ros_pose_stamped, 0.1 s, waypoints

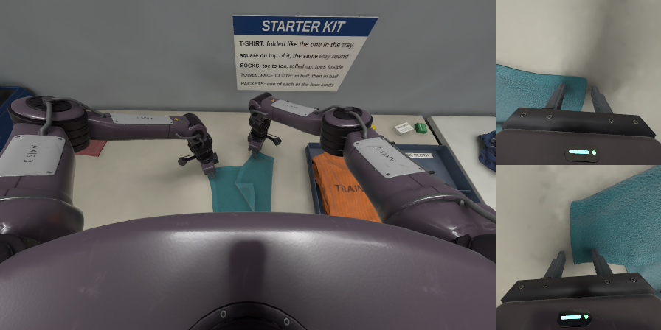R 542 -45 18, -4 0 -100, -91 42 4, 50. L 441 169 19, -4 0 -100, 95 30 -4, 50. Base. Head 0 63. Camera 121 1 716, 45 0 -89, 0 -100 0
right_pose: {position: {x: 0.5424, y: -0.0451, z: 0.0181}, orientation: {x: 0.538, y: -0.843, z: -0.010, w: 0.017}}
right_gripper: {position: 0.0505}
left_pose: {position: {x: 0.4414, y: 0.1685, z: 0.0194}, orientation: {x: -0.590, y: -0.807, z: 0.012, w: 0.013}}
left_gripper: {position: 0.0499}
base: {forward: 0.0000, left: 0.0000, turn_left: 0.000}
head: {pan: -0.001, tilt: 1.100}

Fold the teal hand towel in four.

right_pose: {position: {x: 0.5424, y: -0.0450, z: 0.0163}, orientation: {x: 0.540, y: -0.841, z: -0.012, w: 0.018}}
left_pose: {position: {x: 0.4413, y: 0.1684, z: 0.0201}, orientation: {x: -0.595, y: -0.804, z: 0.010, w: 0.011}}
base: {forward: -0.0003, left: 0.0003, turn_left: 0.000}
head: {pan: 0.001, tilt: 1.099}
